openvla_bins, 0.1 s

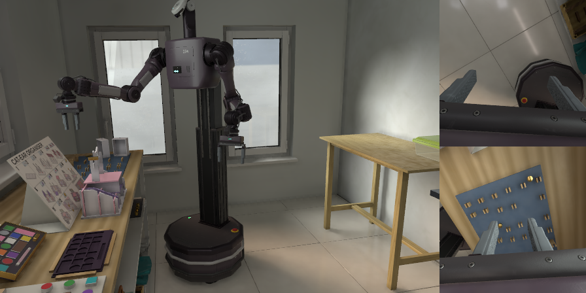R -719 -94 1559, 3 97 23, -100 1 6, 45. L 55 68 1569, -4 100 7, -91 -6 40, 110. Base. Camera 1251, -3 -97 -22

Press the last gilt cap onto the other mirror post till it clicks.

128 128 128 128 128 128 104 128 128 128 128 128 128 255 117 113 123
